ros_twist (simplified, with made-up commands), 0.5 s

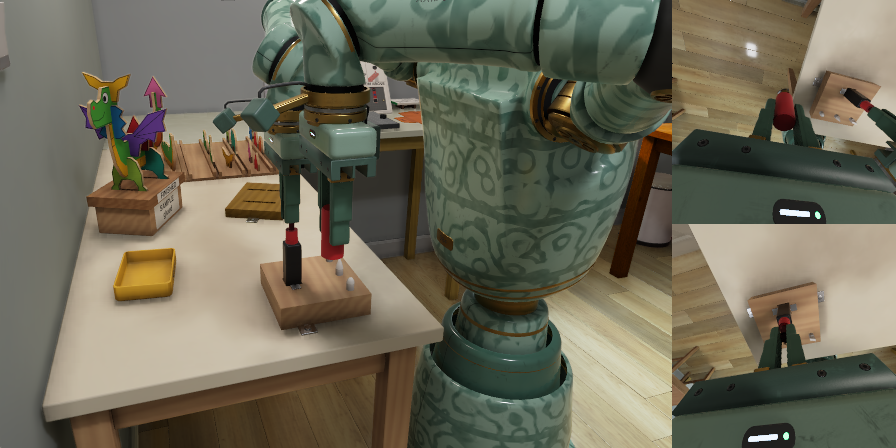R 473 96 149, 0 1 -100, 3 -100 -1, 9. L 464 275 198, -1 0 -100, 3 -100 0, 25. Base. Camera 626 780 426, -29 -88 -39, -95 30 2

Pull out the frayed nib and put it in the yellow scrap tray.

right_twist: {linear: {x: -0.001, y: 0.000, z: 0.018}, angular: {x: 0.00, y: 0.00, z: 0.00}}
right_gripper: {position: 0.000}
left_twist: {linear: {x: 0.000, y: 0.000, z: 0.000}, angular: {x: 0.00, y: 0.00, z: 0.00}}
left_gripper: {position: 0.000}
cmd_vel: {linear: {x: 0.000, y: 0.000}, angular: {z: 0.000}}
